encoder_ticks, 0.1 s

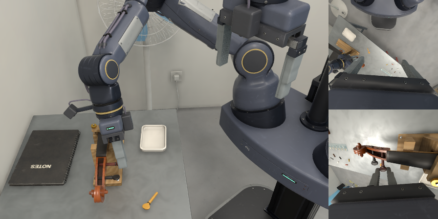R joints 43 46 57 92 -41 60 -127, 517 -200 122, 8 38 -92, -48 -79 -37, 20. L joints -48 23 -5 67 -13 104 42, 377 14 420, 0 0 -100, 0 100 0, 110. Torso joints 512. Camera 743 254 687, -48 -61 -63, -78 62 -1
2538,2566,2700,3094,1583,2735,603,20,1500,2310,1990,2806,1901,3231,2521,110,512

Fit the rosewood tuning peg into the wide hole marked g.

2529,2569,2694,3082,1582,2748,603,0,1500,2310,1990,2806,1901,3232,2521,110,512
